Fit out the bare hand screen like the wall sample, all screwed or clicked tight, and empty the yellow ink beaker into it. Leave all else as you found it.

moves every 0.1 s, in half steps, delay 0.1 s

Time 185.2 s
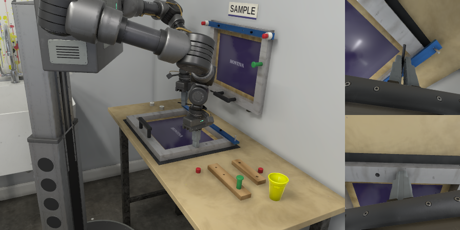C522 R525645525500600500423500436000e517543475 L517636620500600499552501585006e497528664

L502510502502476498500
L501510496502470498500
L499508492502472500515
L499508494500480502500
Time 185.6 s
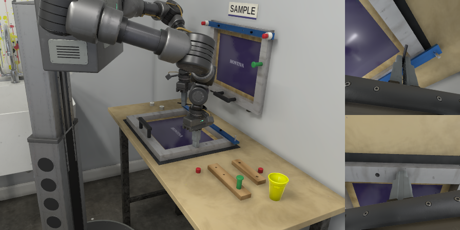C522 R525645525500600500423500436000e517543475 L516636619501600500539499592004e497529664

L502506498500492502500
hold
hold
hold
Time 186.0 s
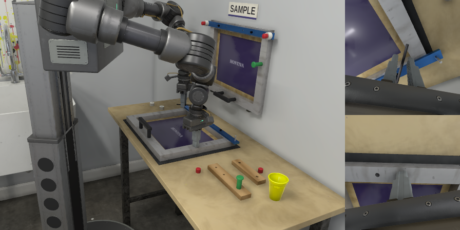C522 R525645525500600500423500436000e517543475 L516637618500600500531499595020e498530663

L509502497e507496495
L532500491498500498500e514492490
L555498485497500493500e519496483
L560498482497500491500e519498483
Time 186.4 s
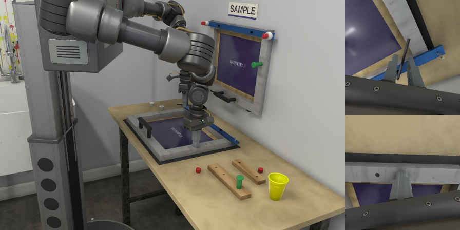C522 R525645525500600500423500436000e517543475 L520637617502600500531500595020e499529662

L549498484499500494500
L532500491
hold
hold
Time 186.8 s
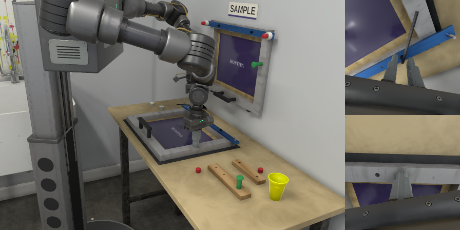C522 R525645525500600500423500436000e517543475 L528636614506600499531499595020e503529658

L504502503498500500480
hold
hold
hold
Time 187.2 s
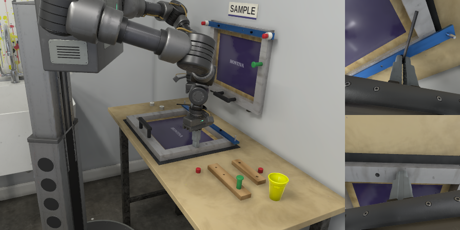C522 R525645525500600500423500436000e517543475 L528636614506600498531500595005e502529659

L504502501500498500500
L502500500500492500500
L502496500500488500500
L504494501500502500500
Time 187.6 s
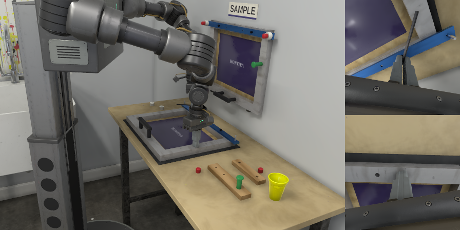C522 R525645525500600500423500436000e517543475 L528636614506600498528500596005e502529659

L504490503500516500500
L504488503500510500500
L502496500500498500500
L504502501500494502500
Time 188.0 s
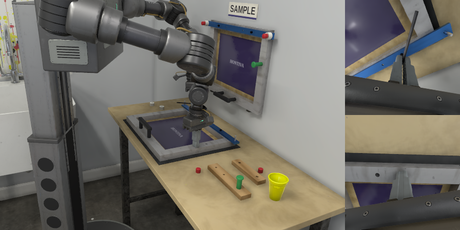C522 R525645525500600500423500436000e517543475 L528634614506600498533500595005e502527660

L504504501
hold
hold
R500500502 L502498500
R502478502502498500524e507478495 L503492496
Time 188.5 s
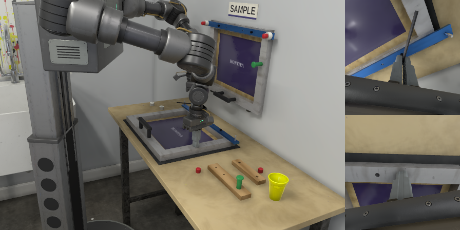C522 R525645525500600500423500436000e517543475 L528634614506600498531500595005e502528659

R511454508506492499500 L505482472500496500500
R516444513514480500500 L503476448498488500500
R519450518526464500500 L501480447494468499500
R527458519535452496500 L502490462488446500500
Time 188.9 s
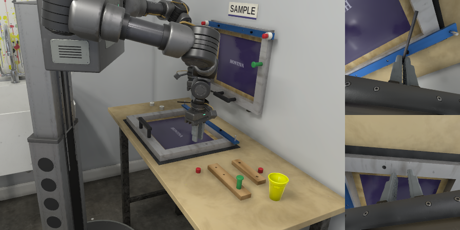C522 R527637528500600505428503431024e519537472 L529631609506600498527501596005e505526657

R532460526540448493500 L503498470484436501500e493508507
R535460530542446491500 L500500474481434503500e491510507
R533460530541448487500 L501498472483436505500e493512505
R534456528542450481500 L501498468483434507500e495510503
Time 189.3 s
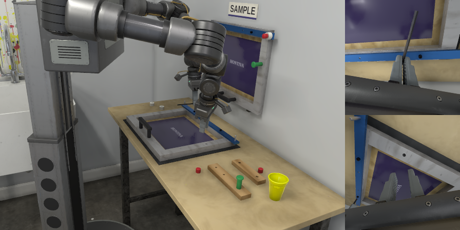C522 R534628533497595532459528413024e520533458 L529629602508599490483511598005e504528657

R532458526542452479500 L502498464482434509500
R531462522538458478500 L502498462482436511500
R526472517529470483500 L502498462482438513500
R516480513520480487500 L501500462481438515500
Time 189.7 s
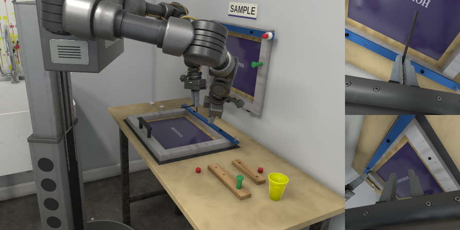C522 R541619538495582557496557418024e519532449 L530629594508598481438520576005e504531657

R507490509512490492500 L501498458479436517500
L502498456479438517500
L502498456481438519500e503512492
L502498456480438523500
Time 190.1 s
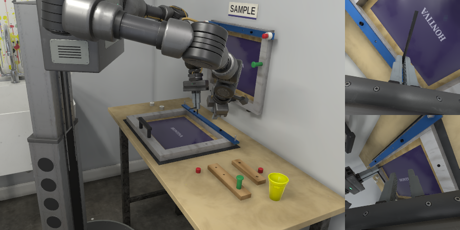C522 R543616540495577564507564424024e519533447 L530628585508595470409519537005e503535657

L502498454479440525500
L502498454479442527500
L502498454479442527500
L502498454479442529500
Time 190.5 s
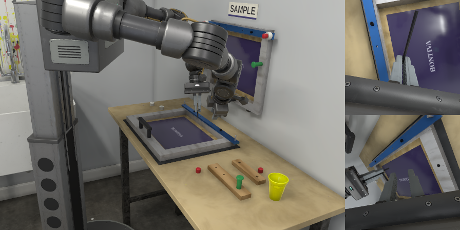C522 R543616540495577564507564424024e519533447 L530628575506591460400503491005e504538655

L502496454478444531500
L502496456478446533500
L502496456476446532500e495524495
L502498454476446534500e495526493
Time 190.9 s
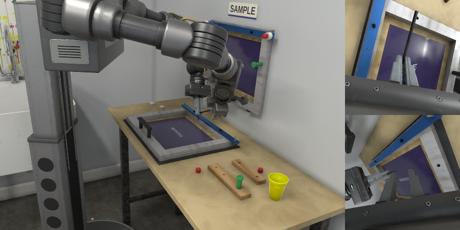C522 R543616540495577564507564424024e519533447 L531627565505585448415476452005e503544653

L502496454477448537500e495528491
L502496456477450539500e493530491
L502496454477450541500e491532490
L502496454477452541500e491532490
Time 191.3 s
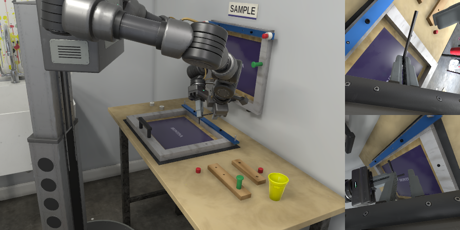C522 R543616540495577564507564424024e519533447 L531626556506577437450447432005e502550652

L503496456477456541500
L502496462477460537500
L501496470483470530500
L499496480488480520500
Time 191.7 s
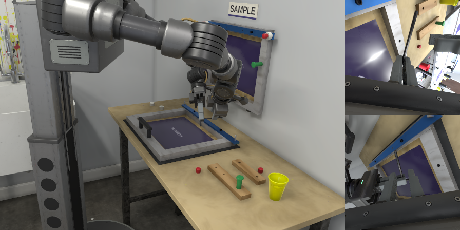C522 R543616540495577564507564424024e519533447 L532626546507567426492427432005e500557649

L500498490494490511500
L500500498
hold
L500500500
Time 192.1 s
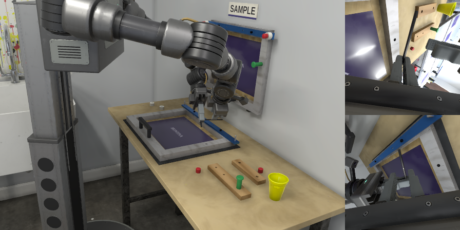C522 R543616540495577564507564424024e519533447 L532625543507564423506423436005e499559649

hold
hold
L498500500
L496498499
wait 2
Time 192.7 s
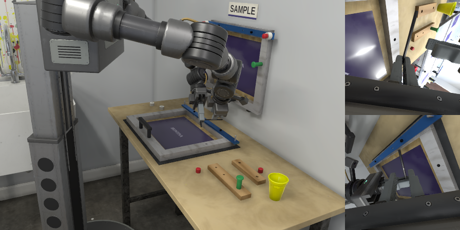C522 R543616540495577564507564424024e519533447 L532625543507564424506423436004e499559649

R500518514500498500500
R497536528
R496540534
R499532528 L500500500
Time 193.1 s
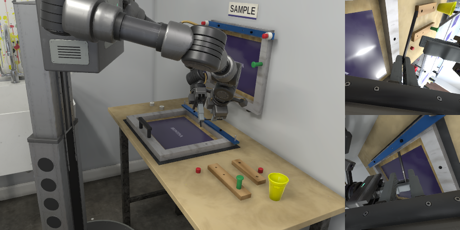C522 R543620543494577564507564424024e519536451 L531625543507564424506423436004e499559649

R497518516
hold
R500500498
R500500498500500500476
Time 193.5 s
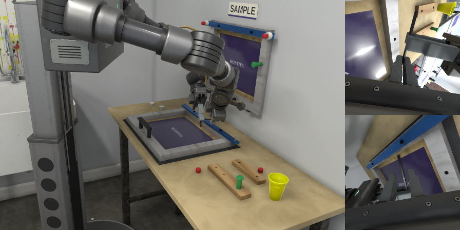C522 R542624547494577564508564424024e518539455 L532625543507564424506423436004e499559649

hold
hold
hold
hold
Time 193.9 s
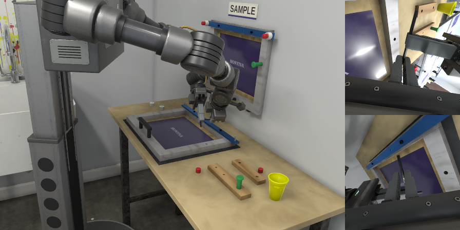C522 R542625547494577564508564424005e518539455 L532625543507564424506423436005e499559649

hold
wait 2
L500500500500500500518
hold
hold
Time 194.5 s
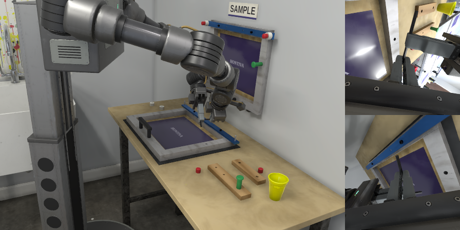C522 R542624547494577564508564424005e518539455 L532625543507564424506423436004e499559649

hold
hold
hold
L498492510
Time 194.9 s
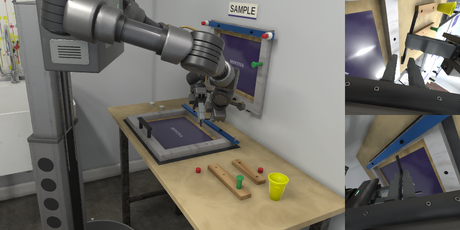C522 R542624547494577564508564424005e518539455 L532625543507564424506423436022e499559649

L495478528
L492470547505504497518
L489474563516514491500
R501502484499506504500 L484482579529526485500
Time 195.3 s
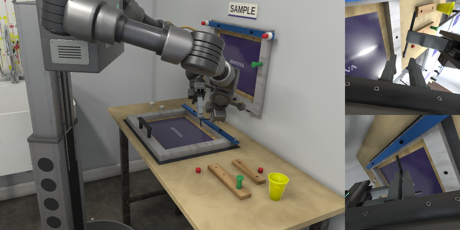C522 R542624547494577564508564424005e518539455 L530621551506566425503425434033e497555653

R503504456497514508500 L479484596538534480500e505428531
R507506426492520511500e497490449 L476484605546536481500
R507508402487526514500e493484434 L475484609549538484500
R506508392487530514500e489484425 L477484612551538486500
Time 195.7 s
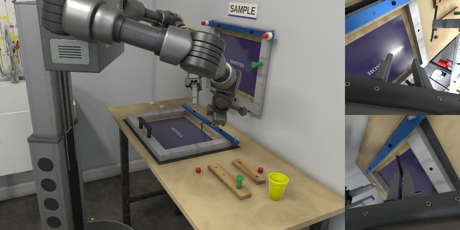C522 R544625536496579561495561421005e518539448 L526617572501584446475448418041e497541660

R509508390485532514500 L478482616555536489500
R508510392483532513500 L479482608554532491500
R509512390483532515500 L483484601554530495500e529452483
R509510388482530513500 L486486581545522498500e532448479
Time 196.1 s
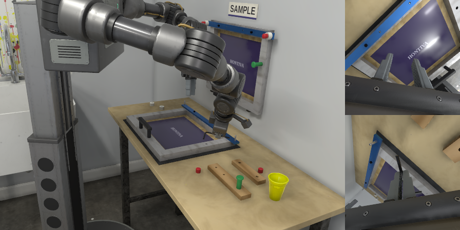C522 R545628512502585552469550419005e515536432 L522613595500598482451484414040e499530662

R507510388482530513500 L493490554529512499500e520456487
R507510388480530513500 L495494530514506500500e509472495
R507510388478530510500 L496498513e505486497
R507510390478528510500
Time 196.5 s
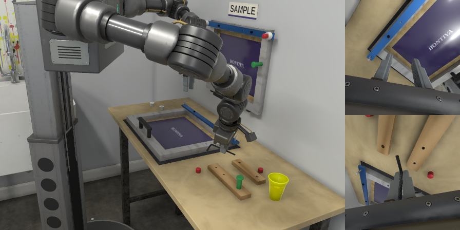C522 R547630487503592539447535423005e511532421 L520611605500600499444499417040e503521659

R507510390478528510500
R507512386474530510500 L502500500
R508514384472530509500
R505520387470530509500e500490498
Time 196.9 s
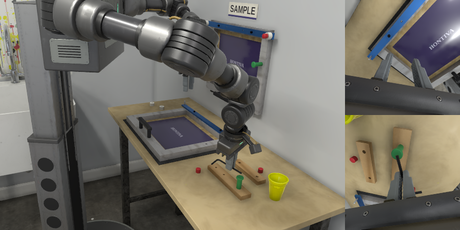C522 R548632463503598522429517432005e508529415 L520611606500600500444500417040e503521659

R505526389466532508500
R506540404470526507500
R505560426
R502564454
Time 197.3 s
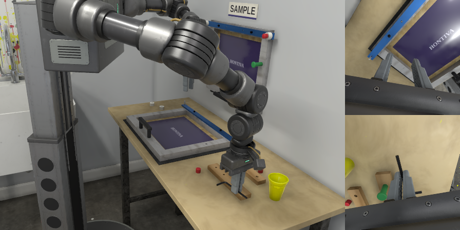C522 R549640441499600501416500446005e508530415 L520611606500600500444500417040e503521659

R500552478
R501536496
R499528504 L498500502
R499518504498500500513
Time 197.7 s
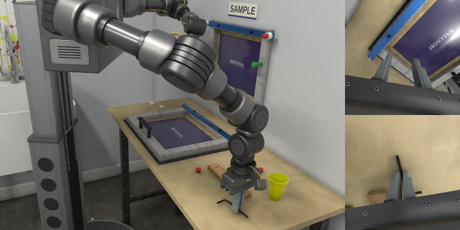C522 R549650436499600501416500446005e507538417 L520611605500600500444500417040e503521659

R500508500
hold
hold
hold
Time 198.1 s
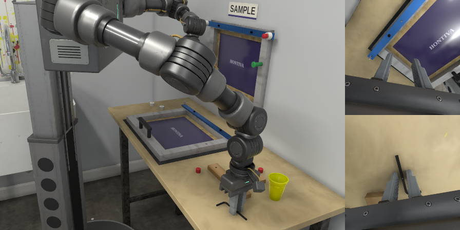C522 R549652436500600500416500446017e508540419 L520611606500600500444500417040e503521659

hold
hold
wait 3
L502500498
hold
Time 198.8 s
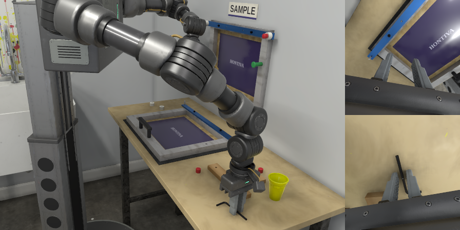C522 R549652436500600500416499446017e508540419 L520611606500600500444500417040e503521659

L502500500
hold
hold
hold
R502486500 L485510518500504500506e488490512
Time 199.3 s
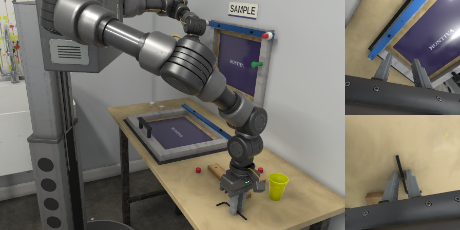C522 R549652436500600500416499446017e508540419 L520611606500600500444500417040e503521659

R498470502500502500523 L467522537500510500500e468494531
R482452501500508500500 L450532554500516500500e447508548
R465442500500516498500 L438536566500520500500e429518557
R459446501500536498500 L435538570500522500500e421518557
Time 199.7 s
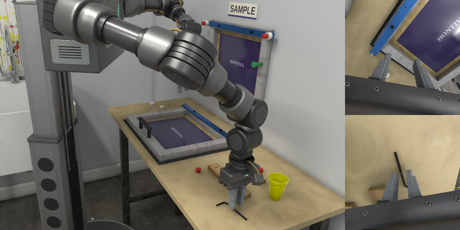C522 R547644436500600500414500450018e507535415 L513617615499600500437500423046e497521665

R457458501502558500500 L433540570500522500500e416516555
R456464498502568502500e475482459 L438540568500520500500e413512548
R452462498500570502500 L439540569500520500500e409510543
R445456499500568502500 L437540570500522500500e410504537
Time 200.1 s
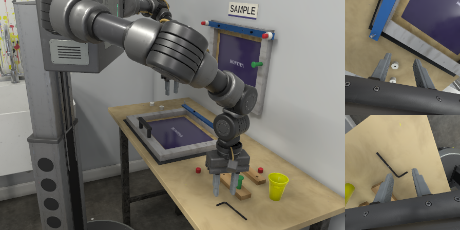C522 R538635436500600500401500490040e501530405 L499625630499600500425499434046e479524676

R441456500500568500500 L435540570500522500500
R441454500500570500500 L437540570500520498500
R441456500500568500500 L438538568500520498500
R441456498502568502500 L442536565500520500500
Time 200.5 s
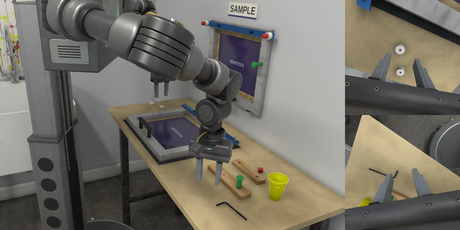C522 R525625436501600500408501540040e493526395 L485634645500600500416500446046e461525683

R441456498502570502500 L447534560500518500500
R443458500500568502500e474480475 L460526544500514500500
R447460499500562502500e479472480 L471518529500510500500
R460470499500548500500e484472485 L487508516
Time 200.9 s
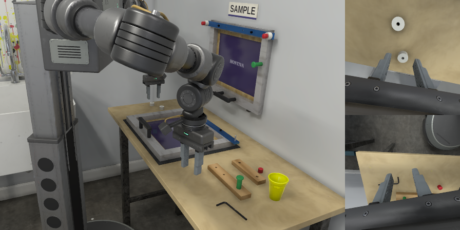C522 R513615436501600500439500579040e486523389 L475641656500600500410500457046e449523686

R474480500500532500500e491472490
R488490500500516502500
hold
hold
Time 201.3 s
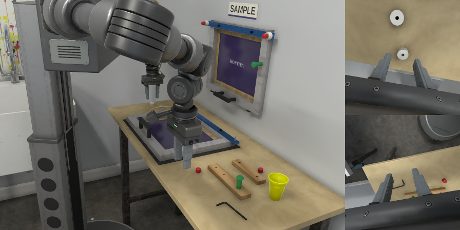C522 R508612436500600500456500590040e484517387 L474641658500600500409500458046e447522686

hold
L498522500
L498544498
L498546498
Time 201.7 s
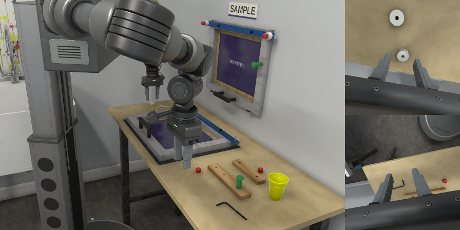C522 R507612436500600500456500590040e484517387 L474645658500600500409500458046e449523686

L500536500
L500520500
hold
hold
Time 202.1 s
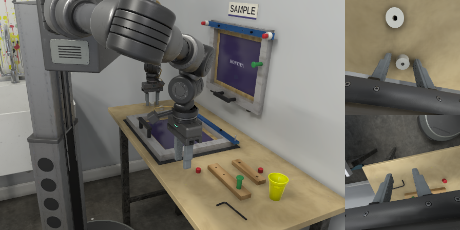C522 R508612436500600500456500590040e484517387 L474651657500600500409499458046e455527684

L500498500500502500460
L500500500500502500460
L500500500500500500460
L500500500500500500463
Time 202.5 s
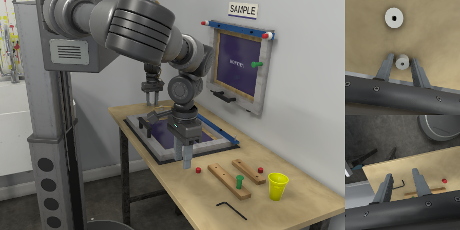C522 R508612436500600500456500590040e484517387 L474651657500600500409500458030e455527684

hold
hold
hold
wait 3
L500490500
